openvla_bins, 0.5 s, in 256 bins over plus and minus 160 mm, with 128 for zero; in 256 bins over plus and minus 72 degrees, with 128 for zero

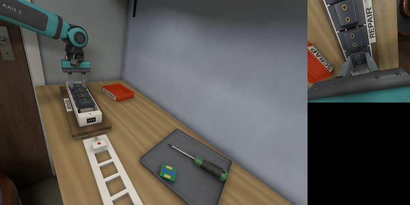R -374 -84 680, -19 87 45, -80 13 -58, 39. Camera 389, 19 -87 -45

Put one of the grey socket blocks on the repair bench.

144 106 117 128 128 128 77
